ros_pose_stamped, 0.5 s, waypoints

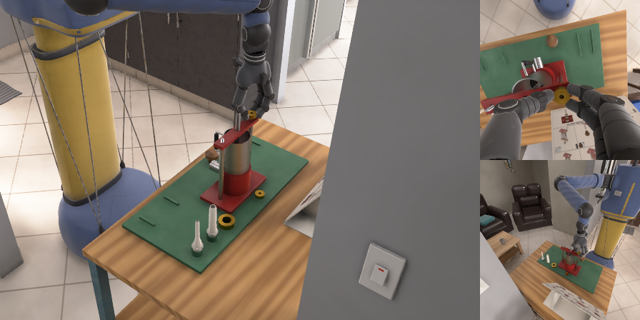R 856 -130 1140, 0 2 -100, 27 96 2, 20, tips 0 -22 176, 15 21 177, -15 21 177. Base. Camera 1561 -1261 2030, -42 65 -63, 82 58 5
pose: {position: {x: 0.8563, y: -0.1299, z: 1.1398}, orientation: {x: -0.135, y: -0.991, z: -0.008, w: 0.003}}
gripper: {position: 0.0205}
thumb: {thumb_x: 0.0000, thumb_y: -0.0218, thumb_z: 0.1756}
index: {index_x: 0.0152, index_y: 0.0212, index_z: 0.1771}
middle: {middle_x: -0.0152, middle_y: 0.0212, middle_z: 0.1769}
base: {forward: 0.0000, left: 0.0000, turn_left: 0.000}

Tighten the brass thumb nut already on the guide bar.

pose: {position: {x: 0.8548, y: -0.1277, z: 1.1405}, orientation: {x: -0.546, y: -0.838, z: -0.008, w: 0.000}}
gripper: {position: 0.0053}
thumb: {thumb_x: 0.0000, thumb_y: -0.0049, thumb_z: 0.1697}
index: {index_x: 0.0152, index_y: 0.0082, index_z: 0.1731}
middle: {middle_x: -0.0152, middle_y: 0.0082, middle_z: 0.1729}
